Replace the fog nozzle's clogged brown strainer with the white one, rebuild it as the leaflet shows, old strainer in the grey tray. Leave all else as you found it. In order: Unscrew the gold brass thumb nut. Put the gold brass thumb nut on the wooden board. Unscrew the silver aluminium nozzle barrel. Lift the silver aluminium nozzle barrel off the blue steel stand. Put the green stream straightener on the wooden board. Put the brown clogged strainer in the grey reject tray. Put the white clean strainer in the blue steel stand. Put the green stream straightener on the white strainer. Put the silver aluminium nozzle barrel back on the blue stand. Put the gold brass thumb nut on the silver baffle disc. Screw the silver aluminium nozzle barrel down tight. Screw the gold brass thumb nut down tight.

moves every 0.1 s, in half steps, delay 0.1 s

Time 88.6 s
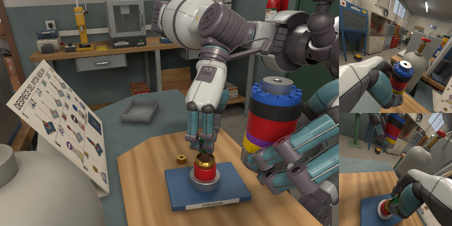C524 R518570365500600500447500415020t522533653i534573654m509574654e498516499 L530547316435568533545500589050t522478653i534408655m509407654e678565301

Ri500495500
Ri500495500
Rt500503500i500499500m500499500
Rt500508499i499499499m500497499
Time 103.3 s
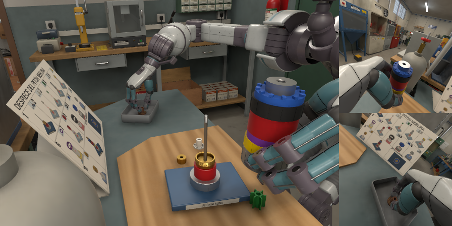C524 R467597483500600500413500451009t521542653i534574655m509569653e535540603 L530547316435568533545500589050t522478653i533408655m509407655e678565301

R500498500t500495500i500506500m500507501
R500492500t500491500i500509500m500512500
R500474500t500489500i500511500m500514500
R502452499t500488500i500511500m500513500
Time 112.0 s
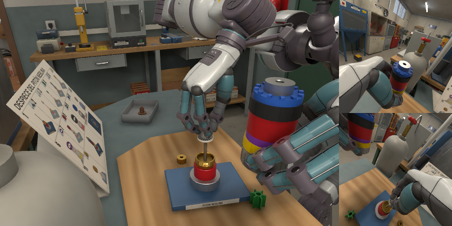C524 R518564366500600500413500451005t521544653i533564654m508574654e501509489 L530547316435568533545500589050t522478653i533408655m509407655e678565301

R500552500
R500538500
R500526500
R501522502e499508498
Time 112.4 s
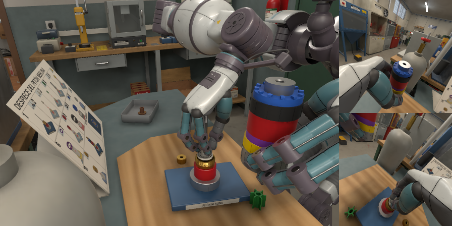C524 R518574366500600500413500451005t521544653i533564654m508573654e500515488 L530547316435568533545500589050t522478653i533408655m509407655e678565301

R500516503
hold
R500500500
hold
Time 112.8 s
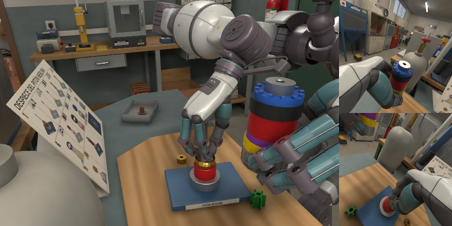C524 R518576366500600500413500451005t521543653i533564654m508573654e499517488 L530547316435568533545500589050t522478653i533408655m509407655e678565301

hold
R500502500
R500504500
R500508500
R500500500
hold
R500500500
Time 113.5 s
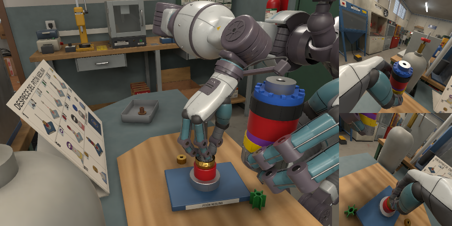C524 R518577366500600500413500451005t521543653i533564654m508573654e499517488 L530547316435568533545500589050t522478653i533408655m509407655e678565301

hold
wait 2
R500500500500498500500t499505499i500499500m500496499
Rt500501500i500499500m500499500
Rt500499500i500501500m500501500 Lt505470493m499514496
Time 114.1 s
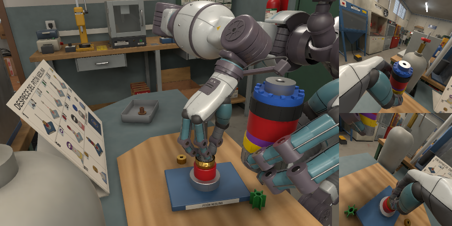C524 R518577366500600500413500451005t521543653i533564654m508573654e499517488 L530547316435568533545500589050t522478653i533408655m509407655e678565301

R501500502500502500500
Rt500499500i500502500m500501500
Rt500499500i500502500m500501500
R500494500t500495500i500506500m500505500
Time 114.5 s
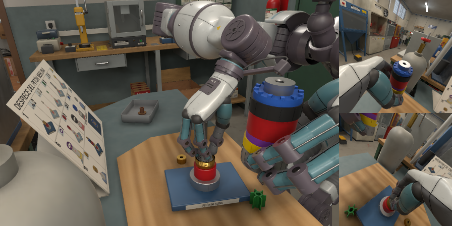C524 R518577366500600500413500451008t521542653i533565654m508575655e499517488 L530547316435568533545500589050t523478653i533408655m508407655e678565301

R500486500t500492499i501515500m500509499
R500464500500498500500t500490500i500519500m500511500
R500440500500496500500t500489500i500517501m500511500
R500418500500494500500t500489500i500513500m500511500e511456506 Lt502470493m500513496
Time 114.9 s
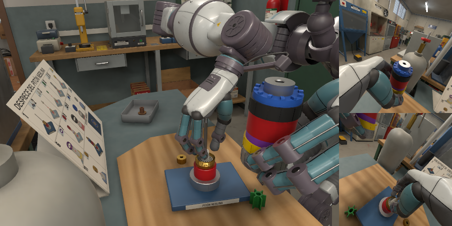C524 R518573366500600500413500451026t521535653i534578654m508583654e500516489 L530547316435568533545500589050t523478653i533408655m508408655e678565301

R500406500500492500500t500491500i500509500m501509500e514448509
R506404498500492500500i500506500m501505500e514452507
R515414492500488500500m500501500
R534446481500478500500m500498500
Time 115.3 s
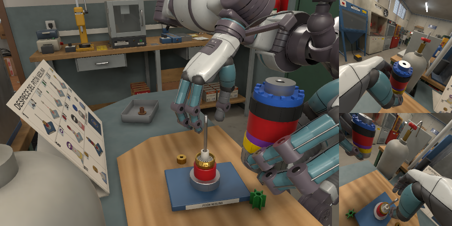C524 R518554366500600500416500446049t521524653i533592654m509595654e502506490 L530547316435568533545500589050t522478653i533408655m508407655e677566301

R556482470500468500500
R565504464500462500500t501500500m500499500
R562514464500462500500e500516476
R551528471500462500500e498520480
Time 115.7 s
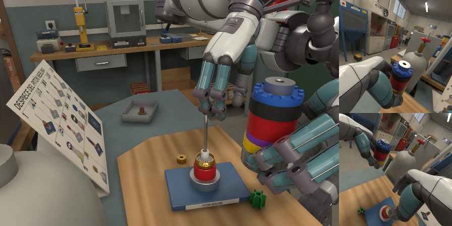C524 R529547360499600500429500430050t521523653i533593654m509593654e503505486 L530547316435568533545500589050t522478653i533408655m508407655e678565301

R542542479499462498500
R529560485500462497500
R522574489500464497500
R518580490499464498500e484562503
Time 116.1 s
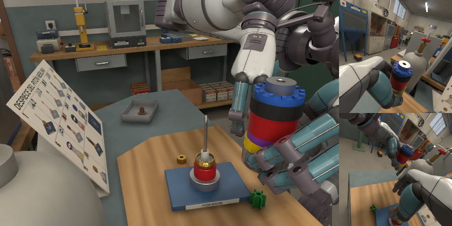C524 R538556355499600501452500412050t521523653i533593654m509593654e502512483 L530547316435568533545500589050t522478653i533408655m508407655e678565301

R519578491499462498500e485558508
R519576491499462498500e489560502
R519574491499464498500e490562501
R515564492499470498500e495550497
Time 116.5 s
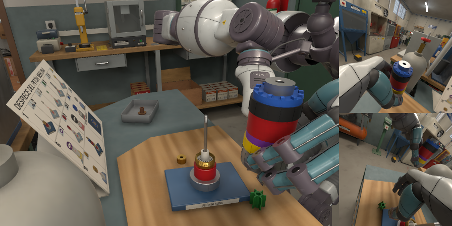C524 R543574353499600500481500402050t521523653i533593654m509593654e498528483 L530547316435568533545500589050t522478653i533408655m508407655e678565301

R509548495500478500500
R506524498
hold
R501498502499500498500
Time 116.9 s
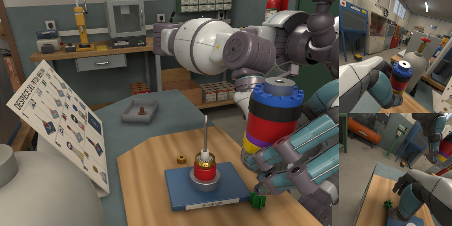C524 R544583352499600501494500400050t521523653i533593654m509593654e498533483 L530547316435568533545500589050t522478653i533408655m508407655e678565301

hold
R500500500
hold
hold
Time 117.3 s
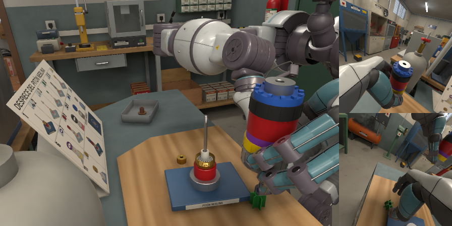C524 R544583352500600500494500400050t521523653i533593654m509593654e498533483 L530547316435568533545500589050t522478653i533408655m508407655e678565301

hold
R502528499500502500500t500503500i500497500m500497500
R505556496500504500500t500505500i500496500m500496500
R505564496500504500500i500496500m500496500
R502552499t500504500i500496500m500496500e500522497
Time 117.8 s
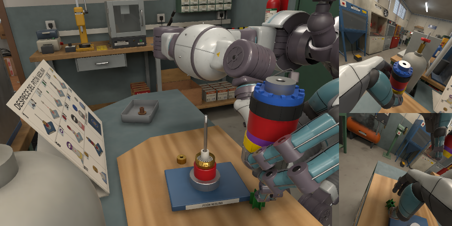C524 R545589351500600500493500400046t522525653i533591654m509591654e498537483 L530547316435568533545500589050t522478653i533408655m508407655e678565301

R501532502t500504500i500496500m500496500
Ri500496500m500496500
Rt500504500i500496500m500496500
Rt500504500i500496500m500496500
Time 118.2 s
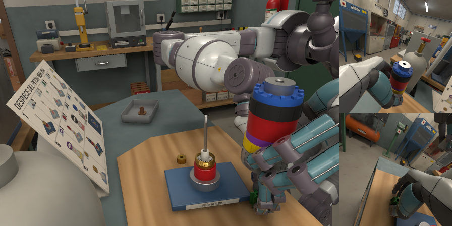C524 R545596351500600500492500400036t522529653i533586654m509586654e498540482 L530547316435568533545500589050t522478653i533408655m508407655e678565301

Rt500504500i500496500m500496500
Rt500504500i500496500m500496500
Rt499504500i500496500m500496500
Rt499504500i500496500m500496500
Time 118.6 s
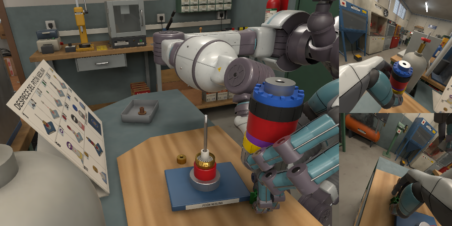C524 R545596351500600500492500400026t522534653i533580654m509581654e498540482 L530547316435568533545500589050t522478653i533408655m508407655e678565301

Rt500504500i500496500m500496500
Rt500504500i500496500m500496500
Rt500499500i500495500m500495500
Rt500499500i500495500m500501500
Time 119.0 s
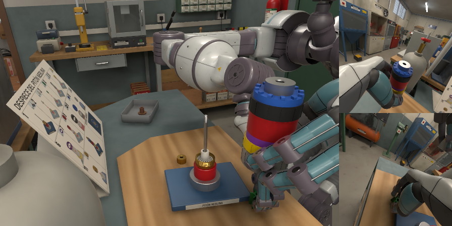C524 R545596351500600500492500400018t521538654i533575655m509577655e498540482 L530547316435568533545500589050t522478653i533408655m508407655e678565301

R500500500i500495500m500501500
Ri500495500
Ri500495500
Rt500504499i500499499m500498499
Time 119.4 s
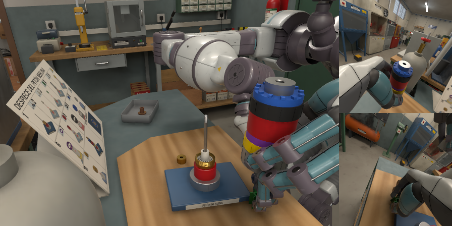C524 R545596351500600500492500400018t521536654i534571655m509577655e498540482 L530547316435568533545500589050t522478653i533408655m508407655e678565301

Rt501508498i499498499m500497499
Rt501512497i499497498m500495498
R500496500
R498472501500502500500t501508498
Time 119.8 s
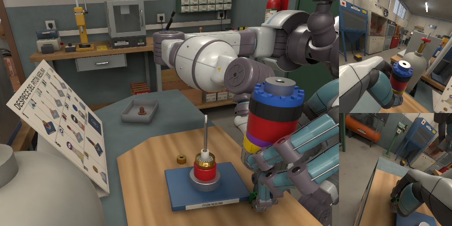C524 R545596351500600500492500400015t522538653i533570655m509576654e498540482 L530547316435568533545500589050t522478653i533408655m508407655e678565301

R498446501500506500500
R494426502500516500500
R490418506500526500500e506442498
R485414508501532502500e507432499
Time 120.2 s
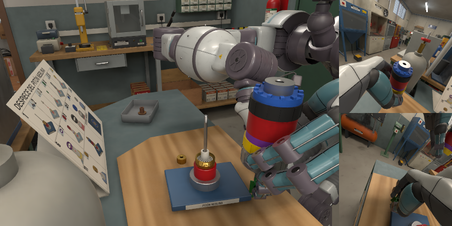C524 R544586351500600500486500401014t522539653i534570654m509576654e498535482 L530547316435568533545500589050t522478653i533408655m508407655e678565301

R484414509501534502500e510434496
R484416509500534500500t501509498i499495498e511438498
R482418510500534500500t501510497i499494498m499495498e514436498
R482418510501536502500t501509498m500496499
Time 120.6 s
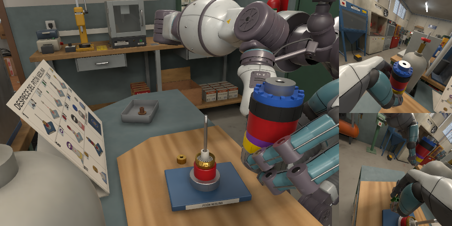C524 R541568353500600500462500407014t522539653i534570654m509576654e500521482 L530547316435568533545500589050t522478653i533408655m508407655e678565301

R482418510501536502500t501508498i499495499
R480424510501534502500t501509498
R475434514500534500500t501510498i499494498m499495498e518444500
R463454522501536502500t501511498
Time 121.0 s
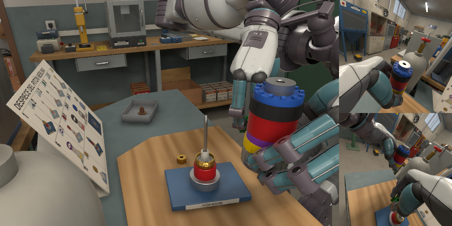C524 R537551355500600500439500420014t522539653i534570655m509576654e503509482 L530547316435568533545500589050t522478653i533408655m508407655e678565301

R450474528501536502500t501510498
R438494533501534502500t501509498m500496499
R434506537500532500500t500508498i499495499
R444508530500526500500
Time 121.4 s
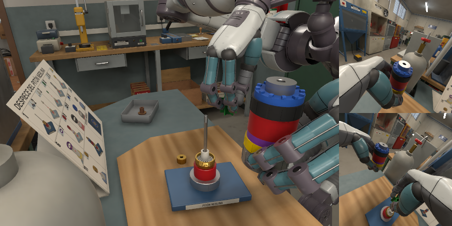C524 R527544361500600500421500439013t522539653i534570654m508575654e505503485 L530547316434568533545500589050t522478653i533408655m508407655e678565301

R460508522501518502500e499494514
R481504512501510502500t501509498i498494498
Rt501508498i499495498
hold
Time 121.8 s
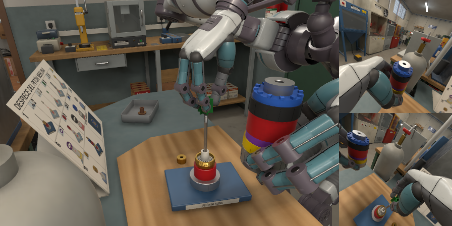C524 R517546366501600500413500451013t521539653i534570655m509576655e504502489 L530547316435568533545500589050t522478653i533408655m508407655e678565301

R500500500i499495498
hold
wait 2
R501502502
R503506503
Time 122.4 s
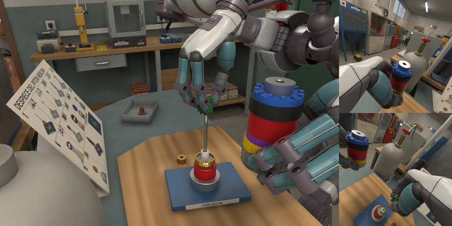C524 R517546366500600500413500451014t521539653i534570655m509575655e504502489 L530547316435568533545500589050t522478653i533408655m508407655e678565301

R501508502
R500508500
R500508500
R501510502
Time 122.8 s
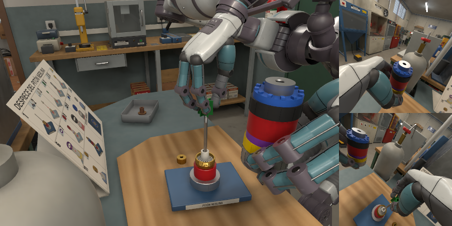C524 R518548366500600500413500451014t521539653i534570655m509575655e503503489 L530547316435568533545500589050t522478653i533408655m508407655e678565301

R501510502
R501510502
R500496500
Lt502471493
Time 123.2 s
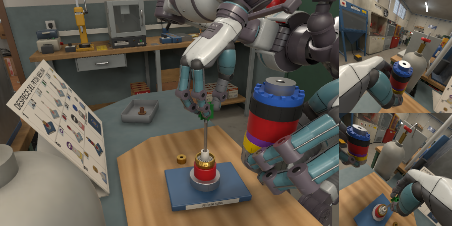C524 R518549366500600500413500451014t522539653i534570655m509575655e503504489 L530547316435568533545500589050t522478653i533408655m508407655e678565301

hold
hold
hold
hold
R497500500
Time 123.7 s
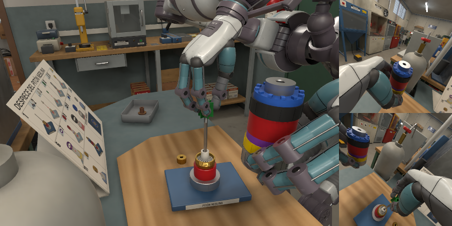C524 R518548366500600500413500451014t522539653i534570655m509575655e503504489 L530547316435568533545500589050t521478653i533408655m508407655e678565301

R496502498
R499502498
R502502499
R504500499
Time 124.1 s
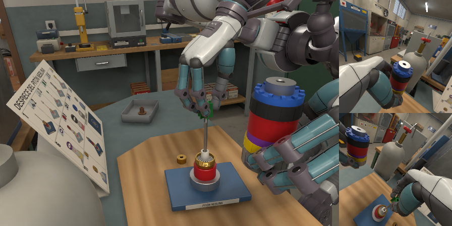C524 R517549365500600500413500451014t522538653i534570655m509575655e503504488 L530547316435568533545500589050t521478653i533408655m508407655e678565301

hold
R504500502
R504500505
R502500506
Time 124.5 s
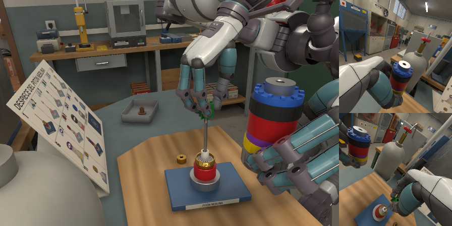C524 R518549365500600500413500451014t522538653i534570655m509575655e503504488 L530547316435568533545500589050t521478653i533408655m508407655e678565301

hold
R501500504t500509498i499494498m500496498
R500500506t500511497
R497500505t501512497i498493498m500495498
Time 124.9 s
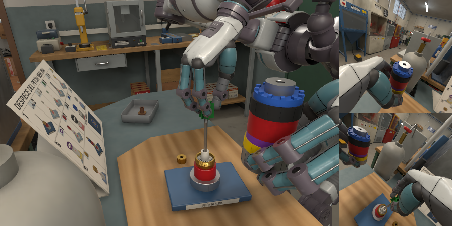C524 R518549366500600500413500451013t522539653i534570655m509575654e503504489 L530547316435568533545500589050t521478653i533408655m508407655e678565301

R495500504
R496500501i498493497
R496500498
R497500497
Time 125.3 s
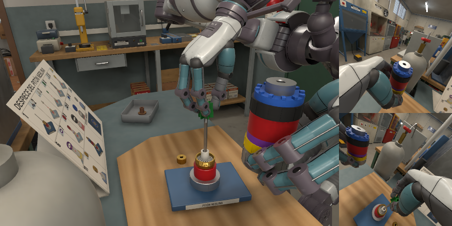C524 R517549366500600500413500451013t522539653i533570654m509575654e503505489 L530547316435568533545500589050t521478653i533408655m508407655e678565301

R497500497
R500500500
R504502502
hold
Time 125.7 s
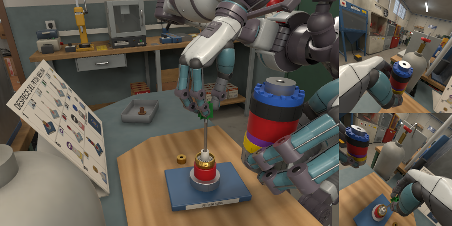C524 R517549366500600500413500451013t521539653i533570654m509575654e503505489 L530547316435568533545500589050t521478653i533408655m508407655e678565301

Rt500508498i499495498m500497498 Lt504471493
hold
hold
Rt501508498
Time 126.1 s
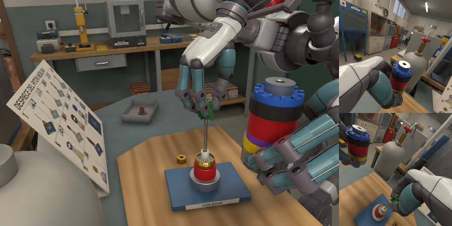C524 R518549366500600500413500451013t521539653i533570654m509575654e503505489 L530547316435568533545500589050t521478653i533408655m508407655e678565301

R500504500
hold
hold
R501500502
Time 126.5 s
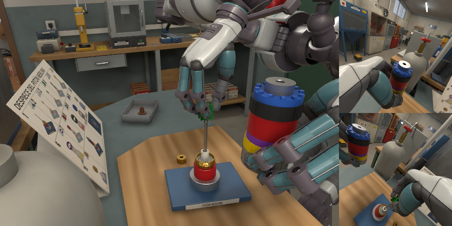C524 R518550366500600500413500451013t521539653i533570654m509575654e503505488 L530547316435568533545500589050t521478653i533408655m508407655e678565301

hold
hold
R498522501
R498544501e496514498
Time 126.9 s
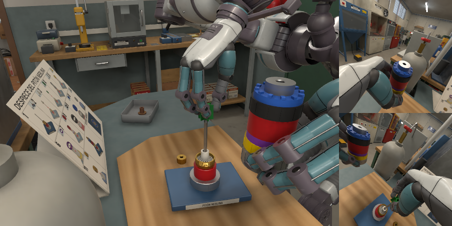C524 R518551366500600500413500451013t521539653i533570654m509575654e502506489 L530547316434568533545500589050t521478653i533408655m508407655e678565301

R498558501
R500556503t501510498i499494499
R500552503t501511497i499493498m499496499
R500542503t501512497m499495499
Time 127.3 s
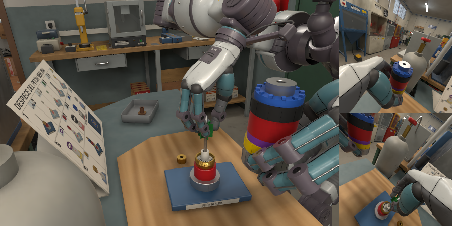C524 R518562366500600500413500451013t522539653i534570655m509575654e501510488 L530547316435568533545500589050t521478653i533408655m508407655e678565301

R500530503
R500522503m500495498
R500520503
R500518503e500500500
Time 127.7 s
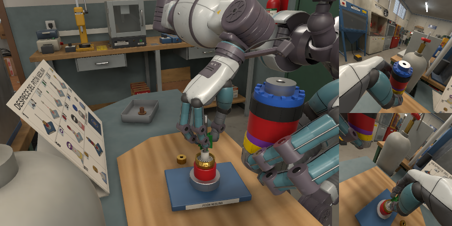C524 R518569366500600500413500451013t522539653i534570655m509575654e500515488 L530547316435568533545500589050t521478653i533408655m508407655e678565301

R500512503e500498503
hold
hold
hold
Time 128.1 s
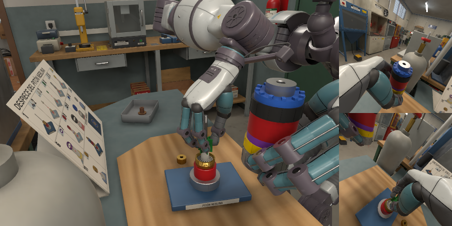C524 R518570366500600500413500451013t522539653i534570655m509575654e500515488 L530547316435568533545500589050t522478653i533408655m508407655e678566301

Rt500508498i499494498m500497499
R498500501500498500500t500503499i500498499m500499499
Rt500499500i500501500m500501500
R500500503500502500500
Rt500499500i500501500m500501500
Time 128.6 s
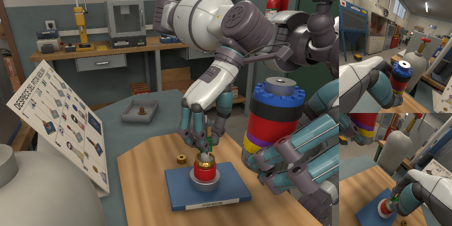C524 R518570366500600500413500451014t522538653i535571655m509575654e500515488 L530547316435568533545500589050t522478653i533408655m508407655e678565301

R498498501i500501500m500501500
R498494501t499497500i500503500m500503500
R500486500t499493500i499509500m500508500
R501462502t499489500i499513500m500512500
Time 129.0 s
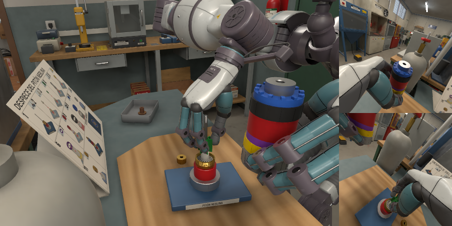C524 R518570366500600500413501452018t522537653i534573655m509578654e500514488 L530547316435568533545500589050t522478653i533408655m508407655e677565301

R501438502t499489500i499514500m500512501 L501498504
R501418502t500490500i500513500m500511501e513456502 L496498525
R498412504t500492500i500511500m500508500e514452507 L490500552499500498500
R485428532t500496500e505466533 L484500575
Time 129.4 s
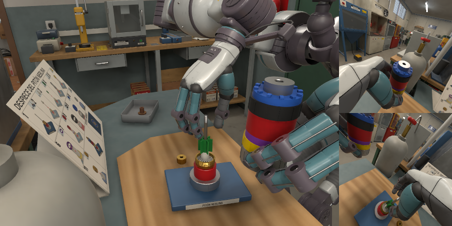C524 R518558366500600500413500452044t521525654i533588655m509591655e501509489 L530547318434568533545500589050t522478653i533408655m508407655e676566301

R470458563m500501500e491490569 L477502592497500497500
R459490587e486506590 L474502600
R457514591500500500500e485516595 L474500603497500497500
R467550572e485532577 L478502602497500497500
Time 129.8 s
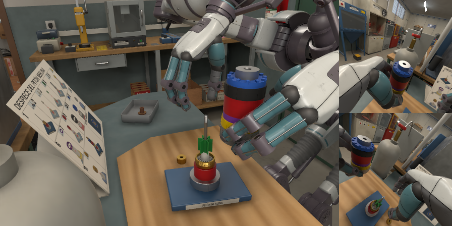C524 R512548377500600500413500452054t521521653i534595655m509595655e501505501 L525548336435569532545501589050t522478653i533408655m508407655e660573300

R477582550e484548557 L478502599
R485602532e485554534 L480502589499502498500
R489604523e487554525 L479500579497502497500
R492598521e487552522 L486500560
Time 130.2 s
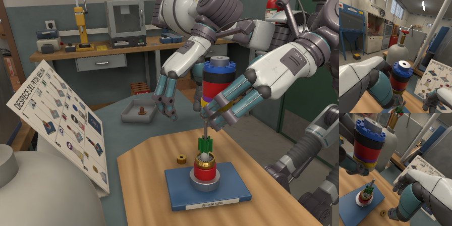C524 R506563389500600500413500451054t521521653i534595655m509595655e497514514 L520548357436570531545502589050t522478653i533408655m508407655e639577303

R493588519e490548519 L492500542e466502506
R493568514e493538514 L497498521e480502507
R499548508e497524508
R500524506e498514504
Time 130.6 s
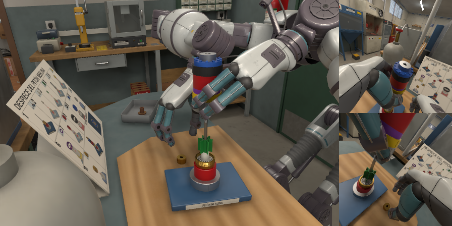C524 R504583394500600500413500451054t521521653i534595655m509595655e495525519 L518549367437571530545502589050t522478653i533408655m508407655e628578306

R498506501
hold
hold
hold
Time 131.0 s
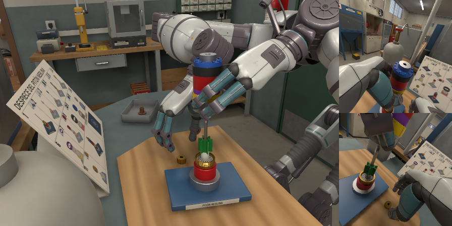C524 R504585394500600500413500451054t521521653i534595655m509595655e495526519 L518549367437571530545502589050t522478653i533408655m508407655e628578306

L502514499
L500530497502500499500
L500544497
L500548500
